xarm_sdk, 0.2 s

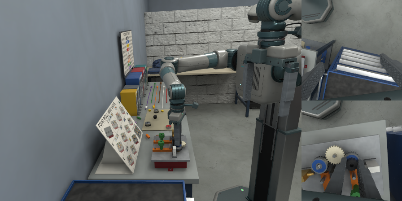R 597 76 125, 0 0 -100, 62 78 0, 25. L 510 492 449, 0 0 -100, 0 100 0, 128. Base. Camera 993 969 684, -27 -91 -33, -95 30 -5
right.set_servo_cartesian([596.7, 76.1, 125.1, 180.0, -0.2, 141.3])
right.set_gripper_position(164)
left.set_servo_cartesian([509.7, 492.0, 448.7, -179.9, -0.1, -180.0])
left.set_gripper_position(850)
base.move(0.0, 0.0, 0.0)

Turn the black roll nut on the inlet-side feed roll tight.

right.set_servo_cartesian([597.5, 75.8, 125.3, 180.1, -0.2, 105.8])
right.set_gripper_position(0)
left.set_servo_cartesian([509.7, 492.1, 448.6, -179.9, 0.0, -180.0])
base.move(0.1, 0.1, 0.0)
